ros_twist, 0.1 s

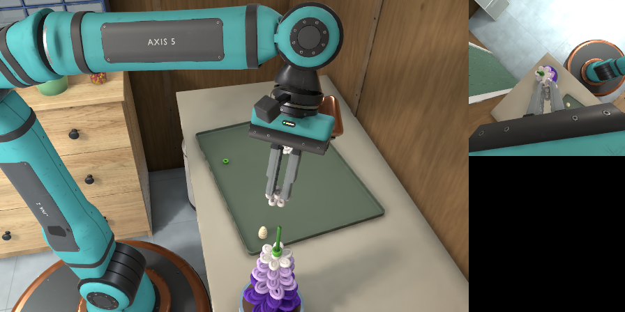R 354 -282 321, -29 -30 -91, -71 70 -1, 13. Camera 129 -660 785, 28 68 -67, 93 -38 -1

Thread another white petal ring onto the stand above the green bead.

twist: {linear: {x: -0.004, y: -0.010, z: 0.001}, angular: {x: 0.00, y: 0.00, z: 0.00}}
gripper: {position: 0.012}
